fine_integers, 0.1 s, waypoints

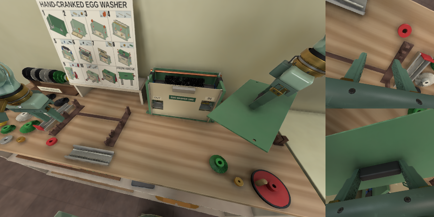R 526 -244 225, 17 22 -96, -78 63 1, 75. L 390 500 119, 14 0 -99, -14 99 -2, 52. Base. Head 11 45. Camera 200 15 455, 69 13 -71, 19 -98 0
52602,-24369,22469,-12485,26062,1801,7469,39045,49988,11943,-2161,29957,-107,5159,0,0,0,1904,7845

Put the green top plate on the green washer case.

55381,-16909,25985,-8375,27373,1170,6446,35681,58877,9517,-3179,30534,33,5159,12,-31,-3,1863,7858
